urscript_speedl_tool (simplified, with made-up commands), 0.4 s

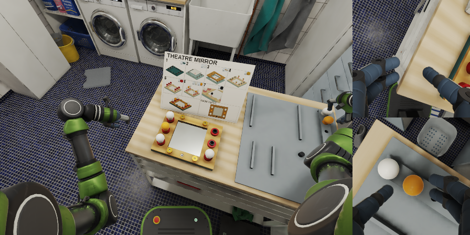R 765 693 462, 32 94 11, 34 0 -94, 50, tips 0 -34 146, 12 33 147, -12 33 147. L -250 680 406, 19 94 28, 98 -21 5, 32, tips 0 25 146, 12 -24 147, -12 -24 146. Base. Head 0 57. Camera 792, 0 84 54, 100 0 0

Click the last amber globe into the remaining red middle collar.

right: speedl(in_tool([-0.030, 0.001, 0.071, 0.00, 0.00, 0.00]), a=5)
right: rq_move(154)
right: set_thumb([0.000, 0.000, 0.000])
right: set_index([0.000, 0.000, 0.000])
right: set_middle([0.000, 0.000, 0.000])
left: speedl(in_tool([0.000, 0.000, 0.000, 0.00, 0.00, 0.00]), a=5)
left: rq_move(191)
left: set_thumb([0.000, 0.000, 0.000])
left: set_index([0.000, 0.000, 0.000])
left: set_middle([0.000, 0.000, 0.000])
set_base([0.000, 0.000, 0.000])
set_head([0.00, 0.00])
